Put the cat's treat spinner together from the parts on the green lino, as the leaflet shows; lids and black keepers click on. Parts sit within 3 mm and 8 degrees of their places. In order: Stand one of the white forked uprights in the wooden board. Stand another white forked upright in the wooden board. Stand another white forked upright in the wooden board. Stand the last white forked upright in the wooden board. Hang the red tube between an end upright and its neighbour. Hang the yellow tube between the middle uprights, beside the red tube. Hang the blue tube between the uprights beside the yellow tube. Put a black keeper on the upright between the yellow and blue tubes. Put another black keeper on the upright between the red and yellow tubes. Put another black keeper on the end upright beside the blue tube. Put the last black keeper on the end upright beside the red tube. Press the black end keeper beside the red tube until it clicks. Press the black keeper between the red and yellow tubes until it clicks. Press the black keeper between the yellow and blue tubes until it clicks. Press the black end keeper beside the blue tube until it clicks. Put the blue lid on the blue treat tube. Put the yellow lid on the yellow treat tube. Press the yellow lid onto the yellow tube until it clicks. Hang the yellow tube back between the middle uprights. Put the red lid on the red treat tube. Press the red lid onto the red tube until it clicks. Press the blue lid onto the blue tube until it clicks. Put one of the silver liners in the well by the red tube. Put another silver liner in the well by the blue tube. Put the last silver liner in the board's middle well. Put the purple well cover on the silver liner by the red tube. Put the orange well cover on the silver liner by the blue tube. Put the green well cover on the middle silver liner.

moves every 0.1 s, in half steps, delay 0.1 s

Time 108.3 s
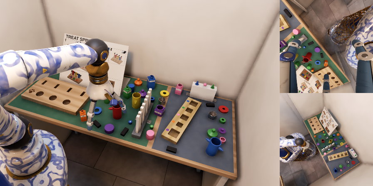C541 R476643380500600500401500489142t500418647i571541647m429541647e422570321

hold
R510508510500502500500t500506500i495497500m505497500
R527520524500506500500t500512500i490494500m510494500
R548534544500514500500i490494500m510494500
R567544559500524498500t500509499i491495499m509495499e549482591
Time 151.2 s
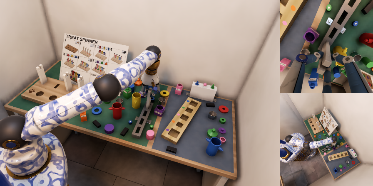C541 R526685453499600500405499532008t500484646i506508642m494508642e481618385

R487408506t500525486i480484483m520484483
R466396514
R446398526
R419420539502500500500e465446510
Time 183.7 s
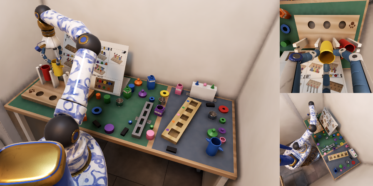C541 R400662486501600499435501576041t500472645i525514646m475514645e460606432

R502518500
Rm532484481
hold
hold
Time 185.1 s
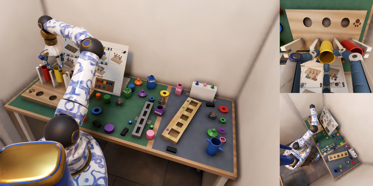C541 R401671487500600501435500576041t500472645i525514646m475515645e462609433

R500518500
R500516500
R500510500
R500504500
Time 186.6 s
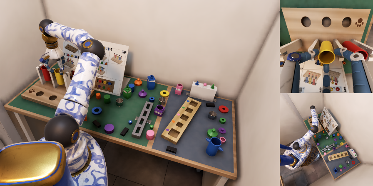C541 R401674487500600501435500576048t500469646i528516646m472516646e462611434

Rt500498500i501501500m498501500
Ri501501500
Rt500498500
Rt500498501
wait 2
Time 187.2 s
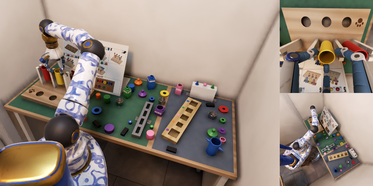C541 R401674487500600501435500576053t500465646i530517646m470517646e462611434

R500486500t500497500i503502500m497501500
R504472497
R520462488500502500500
R543458478500506500500
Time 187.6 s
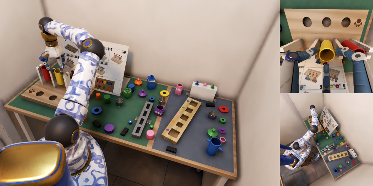C541 R401671487500600501436500576058t500463647i532519646m468518646e462609433

R575472462500510500500
R600488448498514498500
R616500441498516498500e603478437
R615502439498520500500e601482427
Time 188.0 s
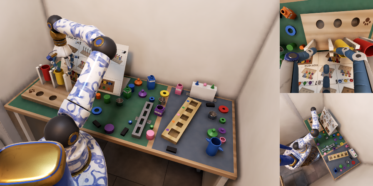C541 R418666478501600501442499581059t500462646i533519646m468519646e475603425

R615502439498522500500e594482421
R615500439498524500500e584484414
R617500441498524498500e576488411
R617502441498526498500
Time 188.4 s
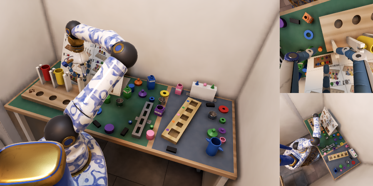C541 R445666464500600501457499590059t500462646i533519646m467519646e499598404

R616504441498528500500
R616504443498528500500e554498401
R618504443498530498500e548504402
R618504443498530498500e540506402
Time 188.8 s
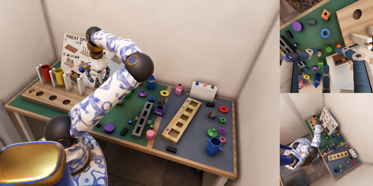C541 R465667453500600501474499596059t500462646i533519646m467519646e508597388

R616504443498530500500e530506403
R616506443498530500500e522508405
R616506445498532498500e517510410
R616506445498532498500e512512417
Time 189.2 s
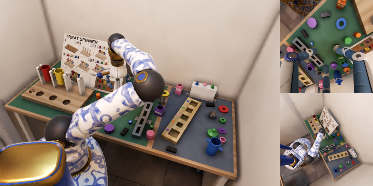C541 R489668441500600501495499600059t500462646i533519646m467519646e515599367

R616506445500532498500e506512422
R616506445500532498500e504512428
R616506443500532498500e501514437
R616508445498532500500e498514445
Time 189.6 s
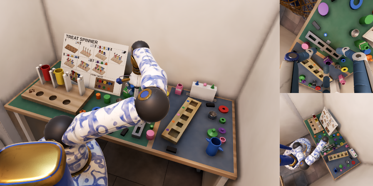C541 R513669429500600500518500598059t500462646i533519646m467519646e517602350

R618508445498530498500e498514456
R619506447500530498500e500516464
R616506445500530498500e503518469
R616508445500528498500
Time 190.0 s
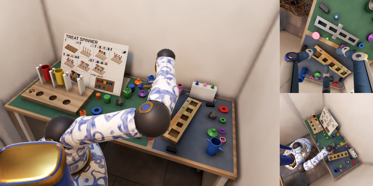C541 R540671415499600500542500591059t500462646i533519646m467519646e517607338

R617508447500526498500
R617508447500526498500
R617506447500526498500
R619506447499524496500
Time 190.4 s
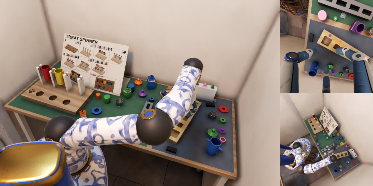C541 R561672405499600500557501582059t500462646i533519646m467519646e518610336

R619506447499522496500
R617506447500520498500
R615506447500518498500
R609508452499514496500
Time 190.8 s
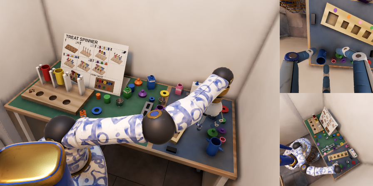C541 R585674393498600500569501572059t500462646i533519646m467519646e522615341

R583522465499510496500
R553536480
R525530494
R508514501
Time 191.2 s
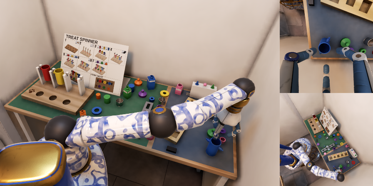C541 R600679386499600500573501568060t500462646i533519646m467519646e526623353

hold
R500500502
hold
hold
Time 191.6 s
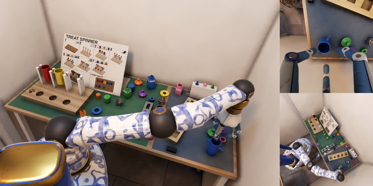C541 R601680386500600500573500568060t500462646i533519646m467519646e527624353

hold
R493514495500502500500
R488530490
R488544490
R493546493
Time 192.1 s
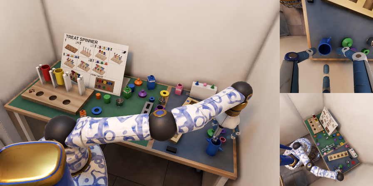C541 R599683385500600500574500568060t500462646i533519646m467519646e527625350

R498538498e498506488
R500526498e497504492
R498512500
R500504500
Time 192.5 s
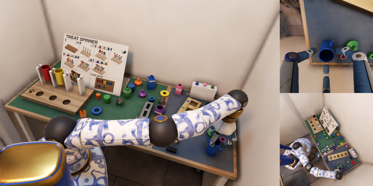C541 R598692384500600500574500568060t500462646i533519646m467519646e527627346

hold
hold
R500500500500500498500t500503500i498499500m502499500
Rt500508500i493496500m507496500
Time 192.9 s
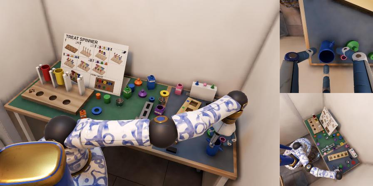C541 R598692384500600500574500568059t500463646i533519646m468518646e527627346

Rt500511500i490494500m510495500
Rt500506498i492495498m508496498
Rt500501500i500500501m500500501
Rt500507498i492495497m507496498
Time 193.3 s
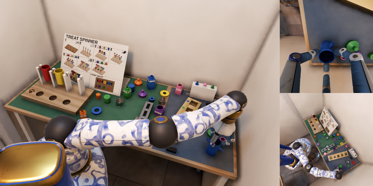C541 R598692384501600500574500568045t500469646i527516646m474515646e527627346

Rt500518494i480488491m519489492
Rt500526489i468481482m531482483
Rt500527488i467480480m531482481
hold
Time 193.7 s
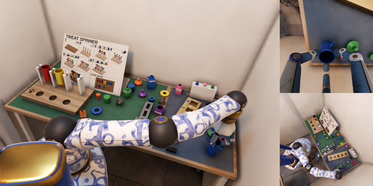C541 R598692384501600500574500568041t500472646i525515646m476513646e527627346

Ri469480481
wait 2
R498482500
R494462503
R479438510
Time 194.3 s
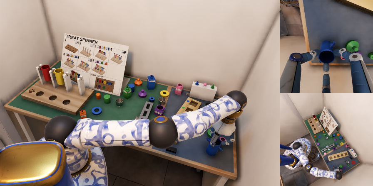C541 R598691384500600500574500568041t500472646i525515646m476513646e526626346

R459426519500498500500
R431430533500496502500
R406442543500494502500
R395452549500494502500
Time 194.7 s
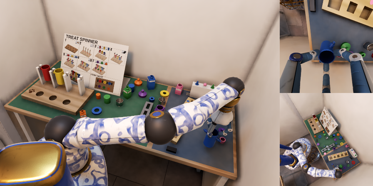C541 R590677388501600500573499569041t500472646i525515646m476513646e523617342

R389456550500494502500
R389458552500494502500
R389458552500492502500
R389458552501492504500
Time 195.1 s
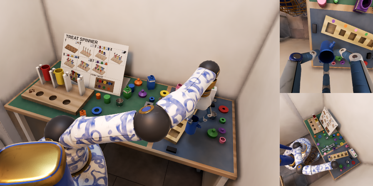C541 R566667400502600500569499572041t500472646i525515646m476513646e514602336

R389458550501492504500i469479481m531484482e476464502
R389460552501490504500e479466506
R389460552500490502500e478466514
R390462554500490502500e479466520
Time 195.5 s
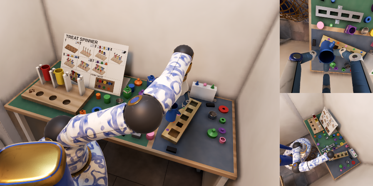C541 R543658410501600500564499577041t500472646i525515646m476514646e509594337

R388466554500490502500e480468526
R388468556501490504500e481468532
R388470556501490504500e482470538
R386472557500490502500e483472544
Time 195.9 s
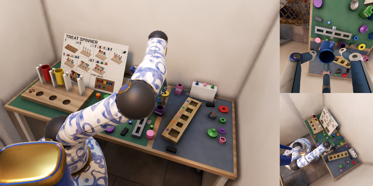C541 R524652420501600500560499580041t500472646i526515646m477514646e505589342

R386476557500490502500
R386480559502490502500
R387482561502490502500e480476560
R387484561500490502500e479480567
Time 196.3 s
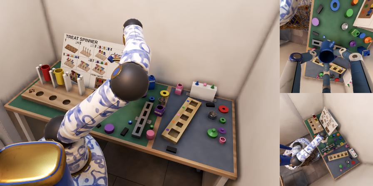C541 R498647433501600500553499585041t500472646i526515646m477514646e500581355

R387486561500490502500e474482572
R387490561502490502500e470482574
R387492561502490502500e467484577
R385494563503490504500e464488582
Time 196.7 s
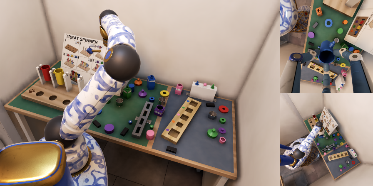C541 R475644446502600500547500588041t500472646i526515646m477514646e494577370

R385496563502490502500e460496584
R387498563502492502500
R387498563502492502500
R387498563502492502500
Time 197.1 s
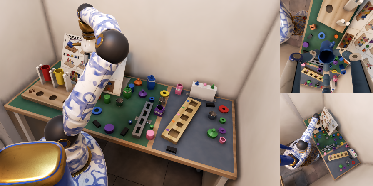C541 R455644457501600500542500591041t500472646i526515646m477514646e487576384

R387500563502492502500
R389510560502494502500
R398528557502494502500
R422562544
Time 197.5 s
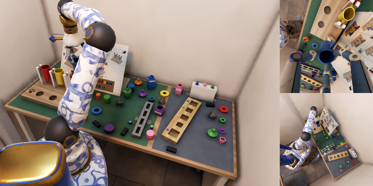C541 R429646471501600500537500593041t500472646i526515646m477514646e473582407

R451590531
R476592516502498502500
R493576505
R500546500
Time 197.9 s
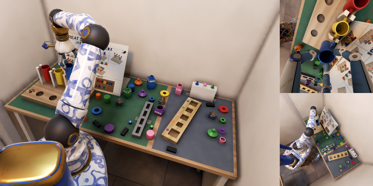C541 R420660477501600500536500593041t500472646i526515646m477514646e470587414

R502518500500500502500i469479481m530483482
hold
R500500500
R500500500
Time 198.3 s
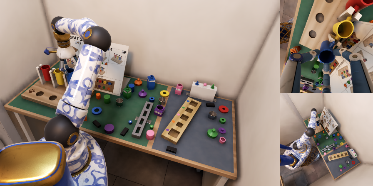C541 R420667477500600500535500594041t500472646i526515646m477514646e471589416

hold
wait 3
R507504507
R515510514
R512516512
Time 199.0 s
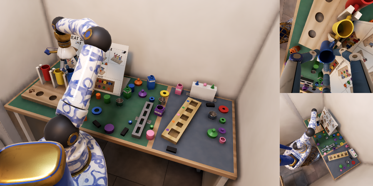C541 R421667478500600500535500594041t500472646i526515646m477514646e472589416

R505518505
R502518502
R502520502
R500520500
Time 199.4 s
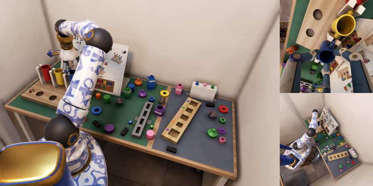C541 R422671479500600500535500594041t500472646i526515646m477514646e473591417

R500518498m529482482
R500510500
R500504500
R500500500
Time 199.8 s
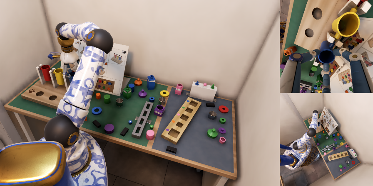C541 R422674479500600500535500594041t500472646i526515646m476514646e473592418

hold
hold
Rt500518493i479485490m520488490
Rt500504499i495496499m505497499
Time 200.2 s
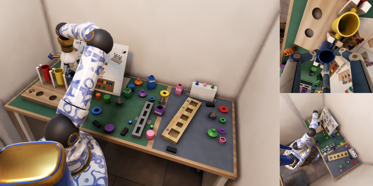C541 R422674479500600500535500594041t500472646i526515646m476514646e473592418

Rt500499500i501500500m499500500
Rt500499500i501501500m499501500
Rt500499500i501501500m499501500
Rt500498500i501501500m498501500
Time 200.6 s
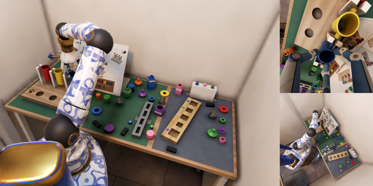C541 R422674479500600500535500594046t500469647i528516647m475515646e473592418

Rt500497500i502501500m497501500
Rt500497499i503501499
Rt500498500i501501500m497501500
Rm498501500
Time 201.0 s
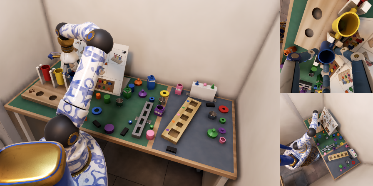C541 R422674479500600500535500594051t500466646i530517646m472516646e473592418

Rm498501500
hold
hold
R500488500
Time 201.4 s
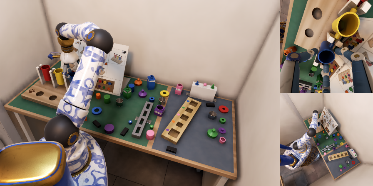C541 R422674479500600500535500594052t500466647i530517647m470517646e473592418

R502474498
R512456490500502500500t500499500
R529448479500506500500
R560462459500512500500i501500500
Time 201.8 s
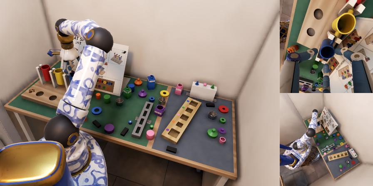C541 R425667477500600501537499593053t500465647i530517647m470517646e474588414

R585484442498518500500e552466426
R600496434498524500500e554466415
R604500431498526498500e547466408
R605500429498530498500
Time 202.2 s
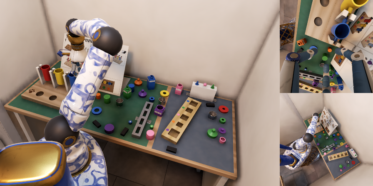C541 R441664466500600501549499587054t500465647i530517647m470517646e482583401

R606502431498532500500
R604502431498534500500
R604504431498534498500
R603506429498536498500e511486413
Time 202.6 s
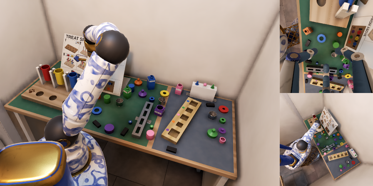C541 R463664451500600501567500574054t500465647i531517647m470517646e488576381

R604506431498538500500e510492417
R604508431498540500500e505494422
R604512431498540498500e500496429
R604514431500540498500e499498435
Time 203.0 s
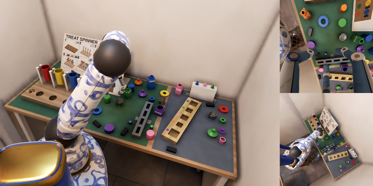C541 R484666436499600500585500553054t500465647i531517647m470517646e490574363

R602516431500540498500e498502441
R602518431498540498500
R602520431498540500500
R604522433500538500500
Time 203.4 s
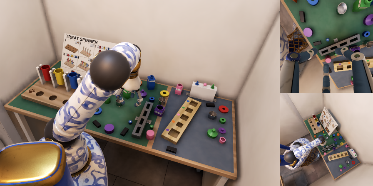C541 R507670420499600500597501523054t500465647i531517647m470517646e490575347

R602524431500538498500
R602526433500536498500
R602528433498536498500
R602528433500534498500
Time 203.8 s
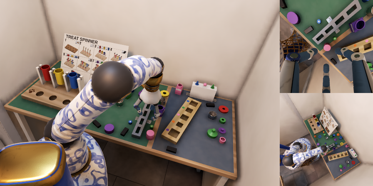C541 R528676405499600500600501497054t500465647i531517647m470517646e493578341

R600528434500532498500e530530472
R600528432500528498500e534536474
R600532434498526498500e537538479
R591546439497524496500
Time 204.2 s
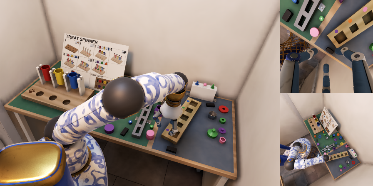C541 R548682391499600500597501476054t500465647i531517647m470517646e500586335

R578560450499520496500
R551566469500512498500
R526562485
R508542499
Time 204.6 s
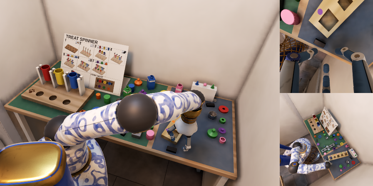C541 R559693383499600500594501466054t500465647i531517647m470517646e506593333

R500518502500500498500
hold
R500500502
hold
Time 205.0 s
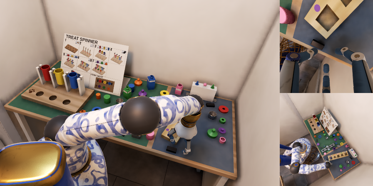C541 R560697383500600500594500466054t500465647i531517647m470517646e509595333

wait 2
Rt500476500i489494502m511494502
Rt500470500
Ri488493501m512494502
Ri487493498m512493499
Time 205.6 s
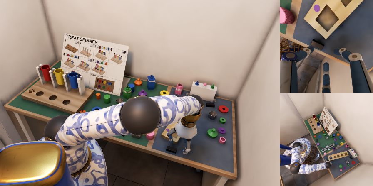C541 R560697383500600500594500466057t500447647i525514649m476514648e509595334

hold
hold
hold
hold
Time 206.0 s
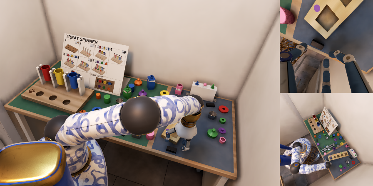C541 R560697383500600500594500466047t500435647i513508647m487507647e509595334

hold
R494518499t500497500
R490536500
R490548500
R494550499500502498500
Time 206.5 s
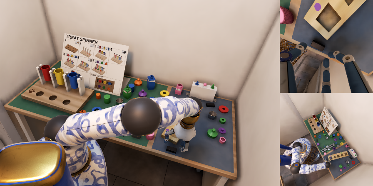C541 R558702383500600500594500466048t500433647i512507647m488507647e510598334

R496542501
R498528500
R500514500
R500504500
